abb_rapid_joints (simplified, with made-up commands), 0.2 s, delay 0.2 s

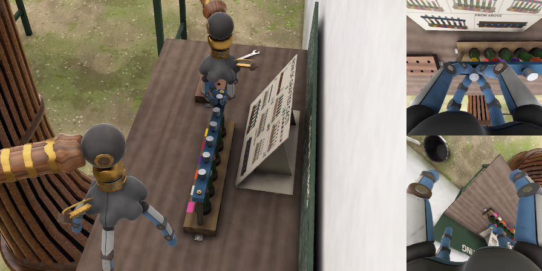R joints 86 94 -82 104 96 -97 -72, 558 -594 380, 0 0 -100, 0 100 0, 195, tips 0 -110 179, 109 0 179, 0 109 179, -109 0 179. L joints 33 90 -100 101 -92 80 22, 673 91 209, 0 0 -100, 70 -71 0, 18, tips 0 19 178, 19 0 179, 0 -19 178, -19 0 179. Torso joints 417. Base. Camera 858 -1196 1328, -13 69 -71, 99 17 -2
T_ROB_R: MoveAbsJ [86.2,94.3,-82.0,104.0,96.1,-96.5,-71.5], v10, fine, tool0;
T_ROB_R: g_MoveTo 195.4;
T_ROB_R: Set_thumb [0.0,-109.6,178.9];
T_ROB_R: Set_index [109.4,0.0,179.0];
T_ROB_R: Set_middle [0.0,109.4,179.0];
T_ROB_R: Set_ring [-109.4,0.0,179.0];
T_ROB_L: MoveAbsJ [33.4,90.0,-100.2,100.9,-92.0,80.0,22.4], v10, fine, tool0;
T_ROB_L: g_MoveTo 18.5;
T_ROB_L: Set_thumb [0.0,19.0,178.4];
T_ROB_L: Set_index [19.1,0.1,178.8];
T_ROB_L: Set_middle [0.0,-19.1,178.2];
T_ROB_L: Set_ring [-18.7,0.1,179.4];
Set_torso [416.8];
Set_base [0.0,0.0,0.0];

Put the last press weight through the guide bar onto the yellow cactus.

T_ROB_L: MoveAbsJ [33.4,89.9,-100.2,100.9,-92.1,79.9,22.4], v10, fine, tool0;
T_ROB_L: g_MoveTo 22.4;
T_ROB_L: Set_thumb [0.0,21.5,178.8];
T_ROB_L: Set_index [20.3,0.1,178.8];
T_ROB_L: Set_middle [0.0,-21.7,178.7];
T_ROB_L: Set_ring [-21.1,0.0,179.8];
